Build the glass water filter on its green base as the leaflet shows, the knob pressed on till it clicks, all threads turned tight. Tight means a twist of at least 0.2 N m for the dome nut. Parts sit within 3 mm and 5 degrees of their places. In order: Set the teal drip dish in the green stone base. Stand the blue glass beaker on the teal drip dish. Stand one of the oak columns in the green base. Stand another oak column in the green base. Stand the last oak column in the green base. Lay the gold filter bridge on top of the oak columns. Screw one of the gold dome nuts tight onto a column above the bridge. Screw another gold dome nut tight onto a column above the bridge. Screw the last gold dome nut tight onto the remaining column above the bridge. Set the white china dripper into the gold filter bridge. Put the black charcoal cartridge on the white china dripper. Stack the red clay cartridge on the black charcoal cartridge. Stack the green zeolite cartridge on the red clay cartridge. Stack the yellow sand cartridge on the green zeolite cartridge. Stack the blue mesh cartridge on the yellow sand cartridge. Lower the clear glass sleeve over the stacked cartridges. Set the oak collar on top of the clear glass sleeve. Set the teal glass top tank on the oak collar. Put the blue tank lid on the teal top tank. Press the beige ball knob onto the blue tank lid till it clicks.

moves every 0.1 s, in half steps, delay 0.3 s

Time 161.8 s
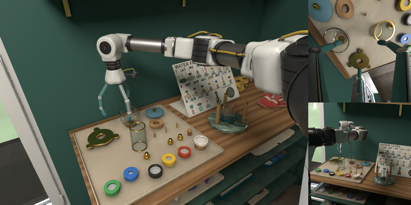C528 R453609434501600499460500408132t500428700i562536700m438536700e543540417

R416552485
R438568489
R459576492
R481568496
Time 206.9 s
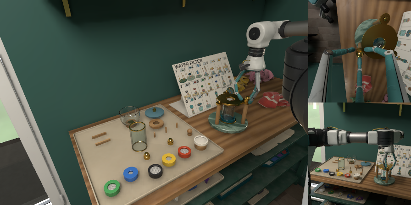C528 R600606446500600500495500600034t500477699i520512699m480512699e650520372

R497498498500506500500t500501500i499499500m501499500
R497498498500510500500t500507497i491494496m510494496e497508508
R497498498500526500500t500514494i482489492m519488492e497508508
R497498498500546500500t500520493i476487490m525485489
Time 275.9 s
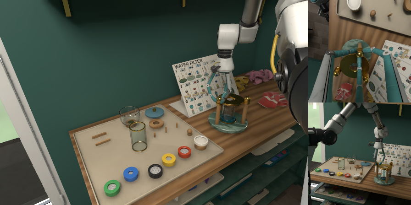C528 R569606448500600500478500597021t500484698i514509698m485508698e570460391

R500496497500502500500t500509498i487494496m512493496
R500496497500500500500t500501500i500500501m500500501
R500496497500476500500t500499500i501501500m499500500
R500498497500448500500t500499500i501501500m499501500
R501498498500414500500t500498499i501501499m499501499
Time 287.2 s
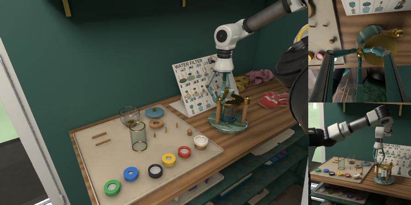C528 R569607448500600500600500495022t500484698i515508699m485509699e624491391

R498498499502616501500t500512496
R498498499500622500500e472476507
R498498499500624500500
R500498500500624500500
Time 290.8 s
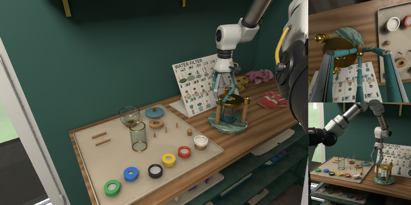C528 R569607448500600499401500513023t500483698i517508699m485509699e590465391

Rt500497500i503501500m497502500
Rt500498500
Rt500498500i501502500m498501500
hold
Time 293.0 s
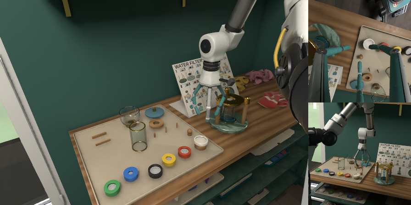C528 R547611419500600501404501471069t500459699i536520699m465521699e578458388

R499532494
hold
hold
hold
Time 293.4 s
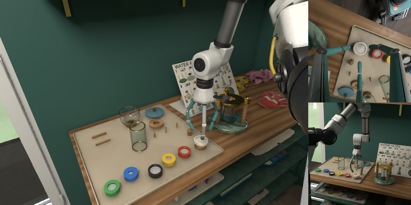C528 R541623412501600500407501463069t500459699i536520699m465521699e567465396

hold
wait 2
R502498497
hold
hold
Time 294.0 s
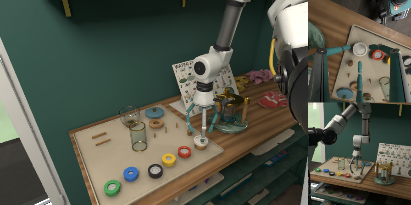C528 R541625412500600500407500463069t500459699i536520699m465521699e567467397

hold
R502516497
R502534497t500502500i498499500m502498500
R502544497t500504500i496498500m504497500
R501538498t500504500
R502522497t500504500i496498500m504498500
Rt500504500i496498500m504498500
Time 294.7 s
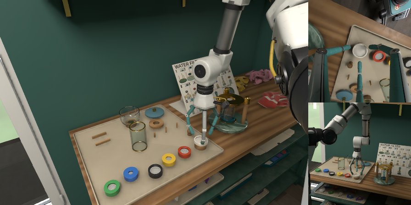C528 R542629412500600500407500463068t500460699i535520699m466520699e565469399

Rt500504500i496497500
Rt500504500i500499500m499500500
Rt500504500i500501500
Rt500504500
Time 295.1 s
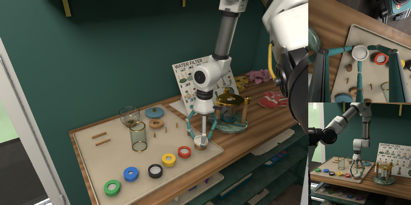C528 R542633412500600500407500463058t500465699i531518699m469518699e563473402

Rt500501500i495498499m504498500
R501494498t500504499i489493498m510495499
R501472498t500509498i484489496m515492497
R504444501
R516412512t500510498i485492497
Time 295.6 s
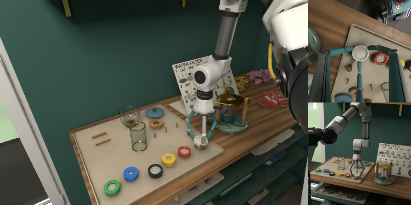C528 R542633412500600500407500463056t500469699i531518699m468518699e563473402

R531394525e594442443
R549390544
R563396559t500509498m514493497
R570400567
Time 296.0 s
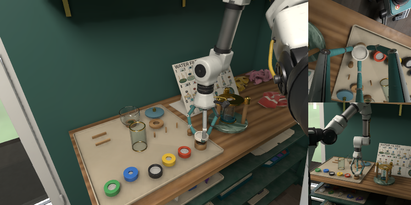C528 R542626413500600500407500463053t500469699i530516699m470517699e567467397

R570404570500500500500
R574408572
R577416574
R584430582
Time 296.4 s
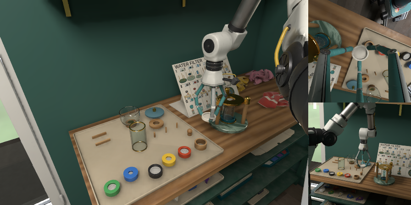C528 R552607422500600500407500463053t500470699i530516700m470517699e586458386

R587446587
R592466591i485492496m515494497
R591488589
R576518576
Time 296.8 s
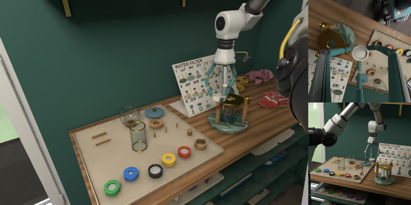C528 R565592436499600500407499463053t500470699i530516700m470517699e599457378

R558544556
R532554531
R515546514
R504528501
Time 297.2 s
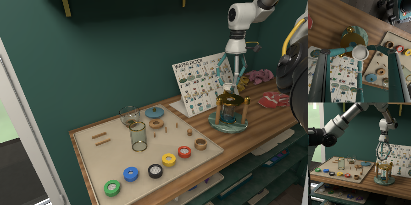C528 R581590452499600500407499463053t500470699i530516699m470517699e606463382

hold
hold
R498498496
hold
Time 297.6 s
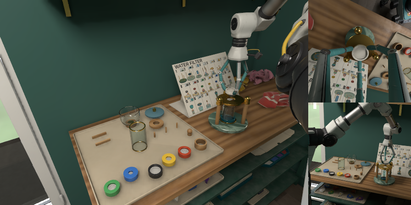C528 R586598456500600500407500463053t500470699i530516699m470517699e607469387

hold
hold
hold
hold
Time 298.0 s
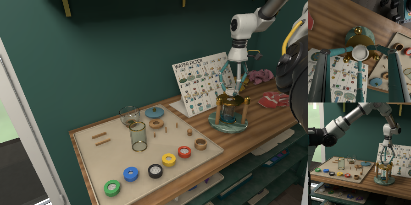C528 R586599456500600500407500463053t500470699i530516699m470517699e607469387

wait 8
R498512499
R498524499
R500532497
R501528498e506530522
R500522497
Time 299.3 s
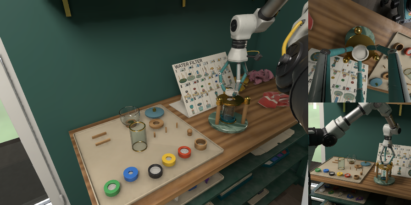C528 R585600456500600500407500463053t500470699i530516699m470517699e607469387

R500518497
R500510497
R500504497
Rt501508498i485493496
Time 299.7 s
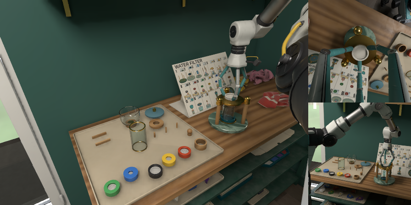C528 R585605456500600500407500463053t500470699i530516699m470517699e607472390

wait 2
Rt500504500i492496499m507497499
Rt500500501i500500501m500500501
Rt500499500i501500500m499500500
Rt500499500i501501500m499501500
Rt500498499i501501499m498501499
Rt500497500i502501500m498502500
Rt500492500i506504500m494504500
Rm495503500
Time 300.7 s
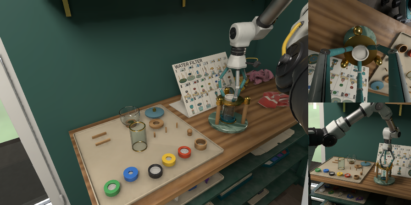C528 R585607456500600500407500463057t500468699i531517700m469518700e607473391

Ri505504500m495503500
Rt500498500i503503500
Rm500499500
Rm501499500
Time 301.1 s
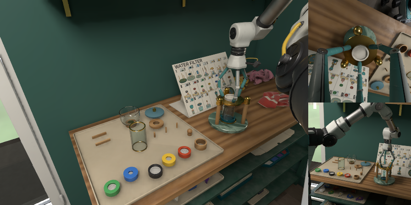C528 R585607456500600500407500463070t500461699i536520699m464521699e607473391

Ri499499500
Ri498499500
Ri498498500m501499500
hold
R500484497500498500500i500499500m501500500
R500460497500494500500t500505500i494497500m506497500
R488434489500486500500t500509499i489494498m511494498
R470418473500476500500t500512498i485492497m515491497
R447426451500466500500t500496501i503502501m497502501
